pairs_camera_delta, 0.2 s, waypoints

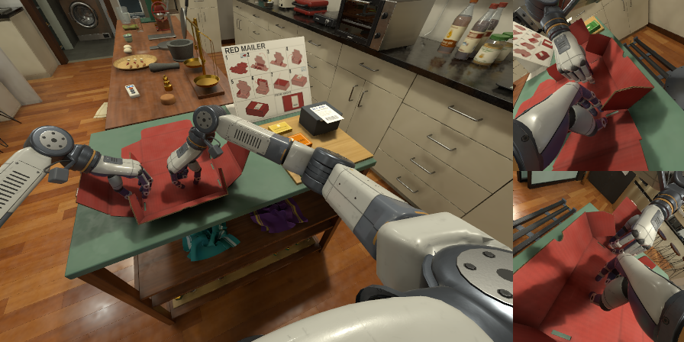R -211 38 645, -1 69 72, -92 29 -28, 13, tips 15 26 124, 16 66 125, 7 43 74, -9 40 66, -21 39 60. L -335 70 594, 8 79 61, -87 35 -34, 11, tips 16 -33 124, 21 -59 125, 0 -60 126, -13 -55 122, -28 -57 109. Base. Camera 1289, 0 -69 -72

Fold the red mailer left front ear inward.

R: position x=+2 y=+8 z=+8 rotation rx=-0.2 ry=+0.5 rz=-0.3 grip=+3 thumb thumb_x=+1 thumb_y=-1 thumb_z=+0 index index_x=-1 index_y=+3 index_z=+1 middle middle_x=+0 middle_y=+0 middle_z=+0 little little_x=+0 little_y=+0 little_z=+0 | L: position x=+0 y=-26 z=-29 rotation rx=+2.5 ry=-0.7 rz=+0.7 grip=+15 thumb thumb_x=-1 thumb_y=+7 thumb_z=+0 index index_x=+0 index_y=-7 index_z=+1 middle middle_x=+3 middle_y=-8 middle_z=+0 ring ring_x=+0 ring_y=-8 ring_z=+0 little little_x=+0 little_y=-9 little_z=+0 | base forward=+0 left=+0 turn_left=+0.0
